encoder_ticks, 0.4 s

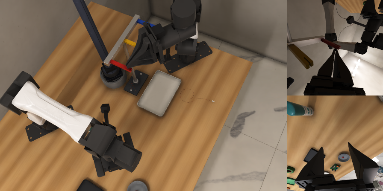R joints 35 15 91 75 91 43, 291 -102 907, -1 -2 -100, 14 99 -2, 75. L joints 38 -48 132 10 36 -5, 165 49 1112, -2 -100 -4, 100 -3 4, 4. Camera 572 -17 1785, -41 8 -91, 43 89 -12
2449,2215,3084,2903,3080,2540,75,2475,1504,3545,2167,2461,1986,4

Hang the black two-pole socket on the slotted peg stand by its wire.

2449,2215,3084,2903,3080,2540,75,2480,1504,3544,2180,2466,1963,0
